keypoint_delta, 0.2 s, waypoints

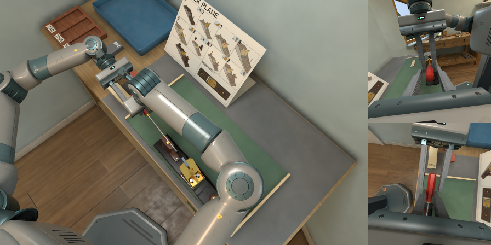R -146 828 409, -17 96 21, 77 0 64, 23. L -164 824 430, 62 29 -73, -76 0 -65, 48. Base. Camera 1012, 0 92 40, 100 0 0

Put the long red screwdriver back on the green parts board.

R500500500508500506492500493 L500500500500500500499500500 B500500500
